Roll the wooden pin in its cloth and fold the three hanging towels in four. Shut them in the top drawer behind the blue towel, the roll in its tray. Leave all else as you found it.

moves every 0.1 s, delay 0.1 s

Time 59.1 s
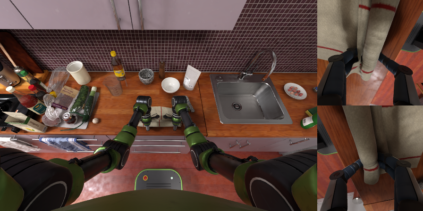C560 R530733347501600509512491599026t500479645i512520647m488524647e549652279 L481733348499600509512509401029t500524645i512477647m488479646e455651281 E500560

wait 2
Lt500488496i500511496m500506498
L500498498501499500500t500497499i500503499m500499500
Lt500506500i500494499m500492500
L499498498t500509501i500491500m500490501
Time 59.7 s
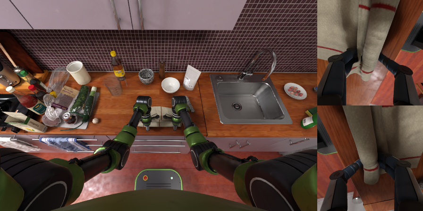C560 R530733347501600509511491599026t500479645i512520647m488524647e549652278 L481733348499600509512509401030t500524645i512477647m488478646e455651281 E500560

L499498498501500500500t500509501i500491500m500491501
L499497499501500500500t500505500i500495500m500495500
hold
L500497499502500500500
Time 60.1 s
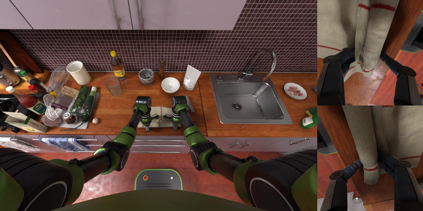C560 R530733347501600509511491599026t500479645i512520647m488524647e549652278 L481732347499600510513510401048t500533646i512468647m488468647e454652280 E500560

L500493497505500500500
L501488496508501501500
L501484496510502501500
L501483496511502501500
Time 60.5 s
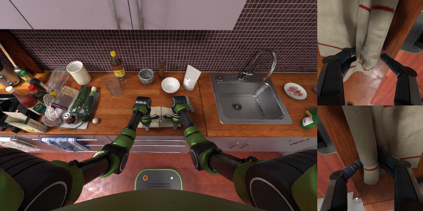C560 R530733347501600508511491599026t500479645i512520647m488524647e549652278 L481730347498599514513514402049t500534645i512468647m488468646e454653276 E500560

L501483497511502502500
L501484497511502502500
L502485498514502502500
L502488499516502501500
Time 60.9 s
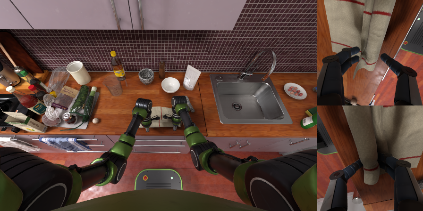C560 R530733347501600509511491599026t500479645i512520647m488524647e549652279 L482725347497596527510527404049t500534645i512468647m488468646e452655268 E500560

L501490499519502501500
L502490499520502501500
L502491500521503502500
L502491501521503502500
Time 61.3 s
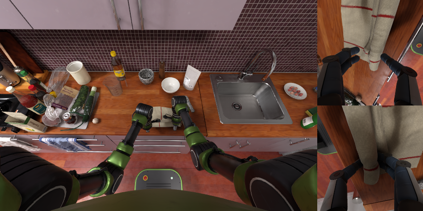C560 R530733347501600509511491599026t500479645i512520647m488524647e549652279 L482721347497589546507546411049t500534645i512468647m488468646e448656258 E500560

L502492501521503502500
L502492501521503501500
L502494501521503501500
L502496501521502501500
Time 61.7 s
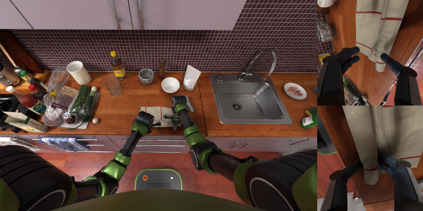C560 R530733347501600509511491599026t500479645i512520647m488524647e549652279 L483718349497575566503566425049t500534645i512468647m488468646e444657249 E500560

L501499501522502501500
L501500501522502501500
L501502501521503500500
L502502502520503500500
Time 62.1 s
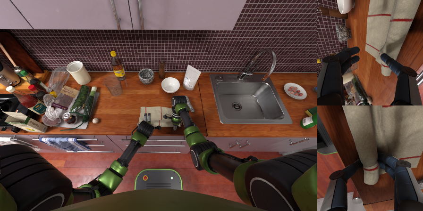C560 R530733348501600509511491599026t500479645i512520647m488524647e549652279 L483717350498557582501582443049t500534645i512468647m488468646e439656241 E500560

L502502500514502500500
L501500500
hold
hold
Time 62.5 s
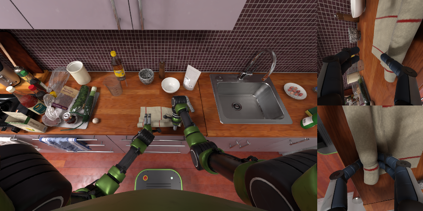C560 R530733348501600509511491599026t500479645i512520647m488524647e549652279 L484717351500541591500591459049t500534645i512468647m488468646e437656238 E500560

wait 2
L500501499
L500502498
L500503499
L500503499
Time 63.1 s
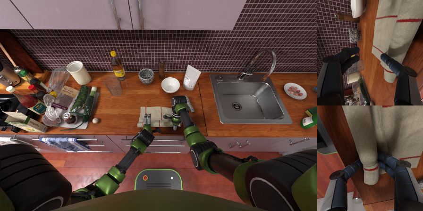C560 R530733348501600509511491599026t500479645i512520647m488524647e549652279 L484718351500541591500591459049t500534645i512468647m488468646e437656238 E500560

L500503499
L500503498
L500503498
L500503499
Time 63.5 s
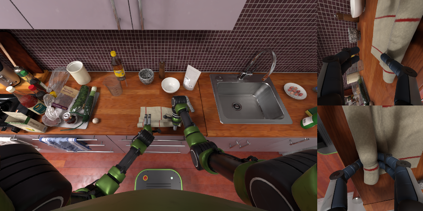C560 R530733348501600509511491599026t500479645i512520647m488524647e549652279 L484719351500541591500591459049t500534645i512468647m488468646e437656238 E500560

L500503499500501500500
L500503499
L500499499500500500500
Lt500503501
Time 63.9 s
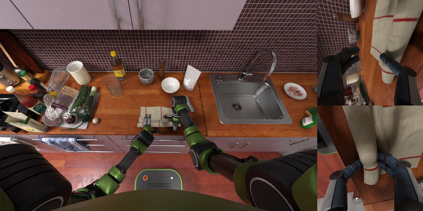C560 R530733348501600509511491599026t500479645i512520647m488524647e549652279 L484720351501541591500591459046t500531645i512468647m488468646e437656239 E500560

hold
Lt500503501
hold
hold
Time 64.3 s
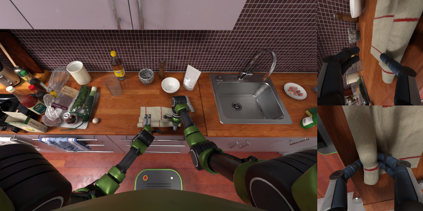C560 R530733348501600509511491599026t500479645i512520647m488524647e549652279 L484720351501541591500591459047t500532645i512468647m488468646e437656238 E500560

hold
R500498499t500502499i500499499m500496499
R500498498501500500500t500494500i500506500m500503500 Lt500503500
R500497498t500489500i500511500m500507500
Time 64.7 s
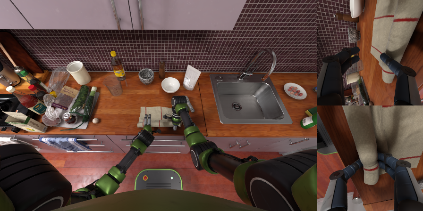C560 R530733348501600509511491599026t500479645i512520647m488524647e549652279 L484720351501541591500591459047t500532646i512468647m488468646e437656238 E500560

Rt500489500i500511500m500508499
R500498498501500500500i500507500
R500498498t500497500m500502500
R500497498501500500500
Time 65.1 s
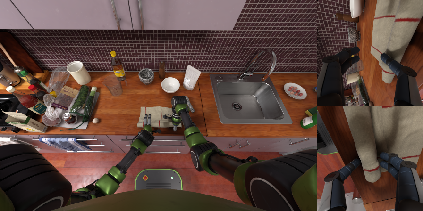C560 R530732347501600510511490599048t500467645i512532647m488532646e549652278 L484720351501541591500591459048t500533645i512468647m488468646e437656238 E500560

R500494498504500500500
R501491497507500499500
R501486496510499499500
R501484496511499499500
